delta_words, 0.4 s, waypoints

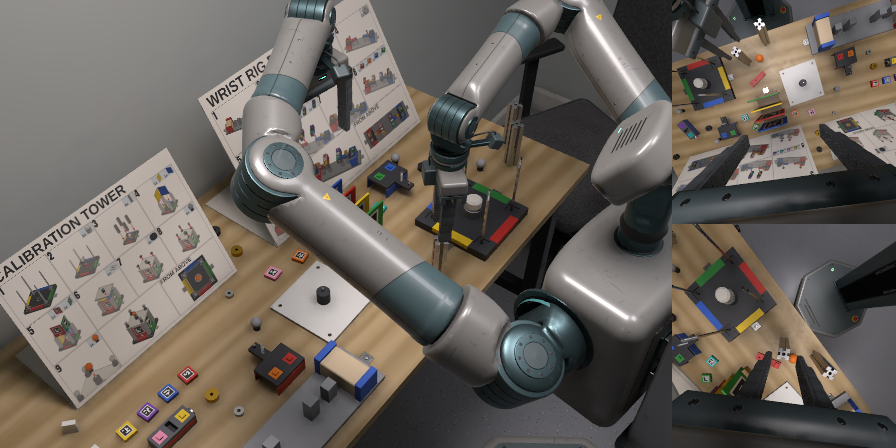R 176 1116 1084, 0 100 0, 8 0 -100, 44. L -60 964 1167, 0 100 0, -73 0 -68, 128. Base. Camera 1275, -2 71 70, 100 3 0

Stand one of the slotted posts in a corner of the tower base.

R right 1 down 56 away 1 tipaway 0 L right 0 B500500500
